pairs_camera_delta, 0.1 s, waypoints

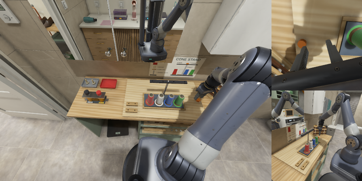R 453 48 728, -1 60 80, -95 23 -19, 43. Base. Camera 718, 0 -60 -80

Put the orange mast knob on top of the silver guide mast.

position x=+29 y=+6 z=+36 rotation rx=+0.4 ry=-7.7 rz=-11.1 | base forward=+0 left=+0 turn_left=+0.0
